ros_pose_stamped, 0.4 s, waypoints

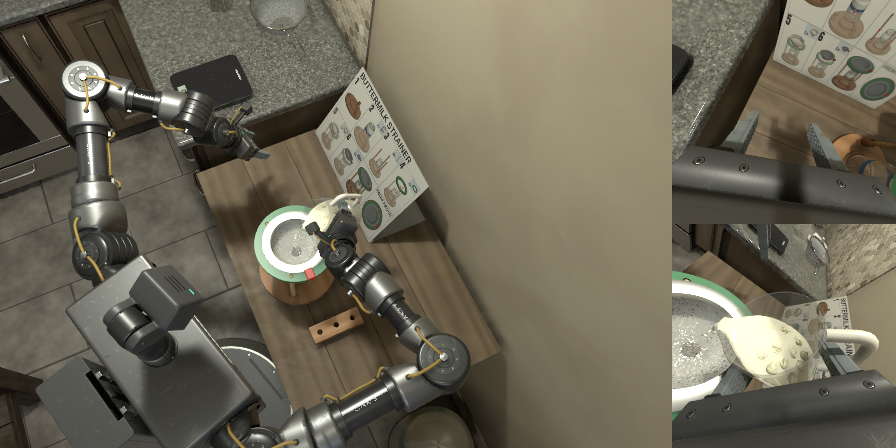R 541 73 298, 44 71 -55, 69 11 71, 84. L 543 384 236, 53 -5 -85, -9 -100 0, 68. Base. Camera 147 -336 1592, 27 27 -92, 75 -66 3
right_pose: {position: {x: 0.5405, y: 0.0734, z: 0.2975}, orientation: {x: 0.466, y: 0.746, z: 0.476, w: 0.000}}
right_gripper: {position: 0.0837}
left_pose: {position: {x: 0.5431, y: 0.3835, z: 0.2362}, orientation: {x: 0.960, y: -0.042, z: 0.278, w: 0.012}}
left_gripper: {position: 0.0680}
base: {forward: 0.0000, left: 0.0000, turn_left: 0.000}

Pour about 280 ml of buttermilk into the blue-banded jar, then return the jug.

right_pose: {position: {x: 0.5401, y: 0.0734, z: 0.2950}, orientation: {x: 0.453, y: 0.749, z: 0.484, w: 0.023}}
right_gripper: {position: 0.0737}
left_pose: {position: {x: 0.5427, y: 0.3832, z: 0.2365}, orientation: {x: 0.960, y: -0.042, z: 0.278, w: 0.011}}
base: {forward: -0.0002, left: 0.0000, turn_left: 0.000}
